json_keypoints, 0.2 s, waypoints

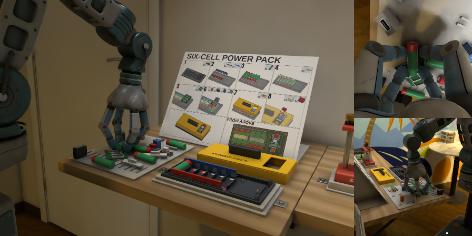R 490 -153 827, -13 9 -99, -70 -71 3, 36, tips 0 -27 158, 28 0 157, 0 28 158, -28 0 157. Base. Camera -248 -485 1095, 94 23 -24, 24 -97 2
{"arm": {"points": [505.9, -164.0, 945.9, 509.9, -132.9, 826.7, 470.5, -173.2, 828.2], "thumb": [0.0, -27.4, 157.5], "index": [27.8, 0.0, 156.9], "middle": [0.0, 28.0, 157.6], "ring": [-27.8, 0.0, 157.3]}, "base": [0.0, 0.0, 0.000]}

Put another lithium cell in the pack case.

{"arm": {"points": [505.6, -163.5, 944.2, 505.8, -134.9, 825.2, 472.3, -169.2, 826.5], "thumb": [0.0, -22.6, 157.5], "index": [24.4, 0.0, 157.4], "middle": [0.0, 23.1, 157.6], "ring": [-23.4, 0.0, 157.3]}}
